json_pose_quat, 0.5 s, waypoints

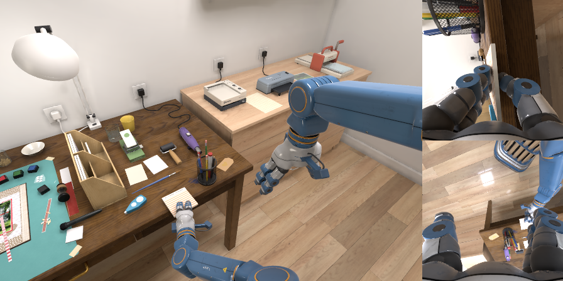R 478 -100 326, 0 0 -100, -41 91 0, 115, tips 0 -72 116, 15 70 117, -15 70 117. L 555 209 11, 92 32 -20, -19 -6 -98, 2, tips 0 15 116, 15 -9 120, -15 -11 120. Camera 65 16 748, 77 15 -62, 19 -98 0
{"right": {"position": [0.478, -0.100, 0.326], "rotation": [0.001, 0.212, -0.977, 0.002], "gripper": 0.115, "thumb": [0.000, -0.072, 0.116], "index": [0.015, 0.070, 0.117], "middle": [-0.015, 0.070, 0.117]}, "left": {"position": [0.555, 0.209, 0.011], "rotation": [0.515, -0.632, 0.450, -0.365], "gripper": 0.002, "thumb": [0.000, 0.015, 0.116], "index": [0.015, -0.009, 0.120], "middle": [-0.015, -0.011, 0.120]}}

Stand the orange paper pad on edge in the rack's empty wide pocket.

{"right": {"position": [0.478, -0.100, 0.327], "rotation": [0.003, 0.207, -0.978, 0.002]}, "left": {"position": [0.560, 0.234, 0.103], "rotation": [0.494, -0.704, 0.361, -0.361], "gripper": 0.000, "thumb": [0.000, 0.006, 0.111], "index": [0.015, -0.005, 0.117], "middle": [-0.015, -0.004, 0.117]}}
